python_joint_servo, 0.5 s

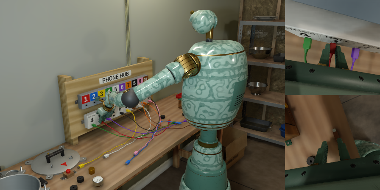R joints 81 51 -134 124 -157 92 -21, 249 -334 90, -6 -40 -92, -99 14 1, 26. L joints 49 52 -64 83 62 -58 53, 565 365 131, 52 0 -86, 1 -100 0, 14. Torso joints 449. Base. Camera -653 1362 818, 62 -72 -32, -76 -65 -2
right.servo_j([1.415, 0.896, -2.342, 2.165, -2.737, 1.614, -0.366])
right.gripper.move(0.026)
left.servo_j([0.847, 0.908, -1.122, 1.452, 1.088, -1.015, 0.920])
left.gripper.move(0.014)
torso.move(0.449)
base.move(0.000, 0.000, 0.000)

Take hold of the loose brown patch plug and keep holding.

right.servo_j([1.320, 0.826, -2.324, 2.058, -2.712, 1.665, -0.265])
left.servo_j([0.844, 0.918, -1.122, 1.470, 1.089, -1.022, 0.929])
left.gripper.move(0.000)
